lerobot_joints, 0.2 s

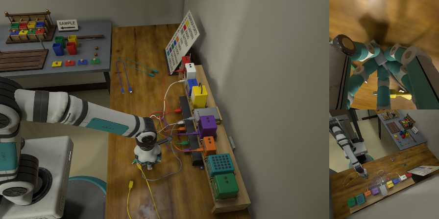R joints -8 13 119 1 48 132, 504 70 32, 1 1 -100, -57 -82 -2, 13, tips 0 -23 145, 13 -4 148, 6 8 145, -7 8 146, -15 -5 147. Torso joints 470. Base. Camera 511 -348 906, 8 62 -78, 99 -12 1
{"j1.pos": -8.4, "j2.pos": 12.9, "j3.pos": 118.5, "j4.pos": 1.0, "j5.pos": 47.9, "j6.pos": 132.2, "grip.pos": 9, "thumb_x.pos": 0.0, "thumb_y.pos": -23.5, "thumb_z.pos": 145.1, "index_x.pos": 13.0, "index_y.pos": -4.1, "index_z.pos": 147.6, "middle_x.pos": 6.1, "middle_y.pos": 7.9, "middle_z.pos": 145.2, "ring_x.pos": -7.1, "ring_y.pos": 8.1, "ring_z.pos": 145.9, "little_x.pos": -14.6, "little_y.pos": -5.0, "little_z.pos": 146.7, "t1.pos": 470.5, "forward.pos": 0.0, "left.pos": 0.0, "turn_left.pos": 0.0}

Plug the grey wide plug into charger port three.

{"j1.pos": -8.4, "j2.pos": 12.8, "j3.pos": 118.5, "j4.pos": 1.0, "j5.pos": 48.0, "j6.pos": 132.2, "grip.pos": 0, "thumb_x.pos": 0.0, "thumb_y.pos": -22.5, "thumb_z.pos": 145.0, "index_x.pos": 5.0, "index_y.pos": -2.2, "index_z.pos": 143.5, "middle_x.pos": 4.1, "middle_y.pos": 5.9, "middle_z.pos": 144.2, "ring_x.pos": -4.1, "ring_y.pos": 5.1, "ring_z.pos": 143.9, "little_x.pos": -9.6, "little_y.pos": -3.0, "little_z.pos": 143.7, "t1.pos": 470.5, "forward.pos": 0.0, "left.pos": 0.0, "turn_left.pos": 0.0}
